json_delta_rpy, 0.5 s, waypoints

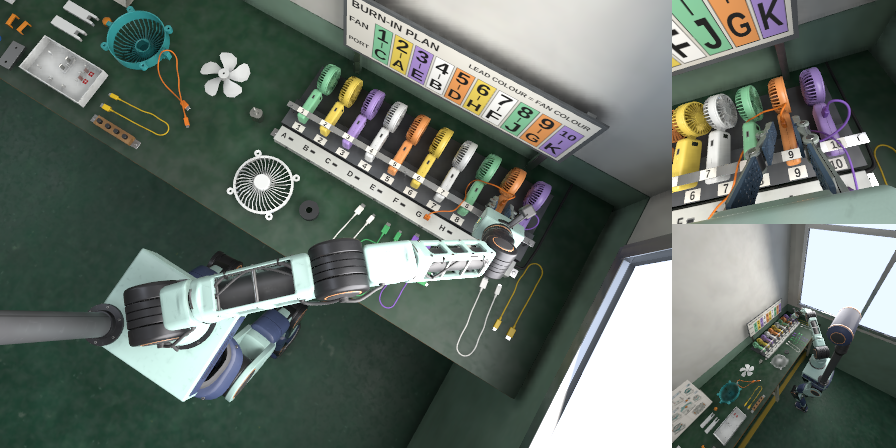R 646 -495 103, 65 0 -76, 0 -100 0, 30. Base. Camera 204 -298 1232, 16 12 -98, 52 -85 -1

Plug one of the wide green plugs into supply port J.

{"arm": {"position": {"x": -37.3, "y": 12.7, "z": 67.2}, "rotation": {"roll": 0.6, "pitch": 7.9, "yaw": -10.6}}, "base": {"forward": 0.2, "left": 0.3, "turn_left": 0.0}}
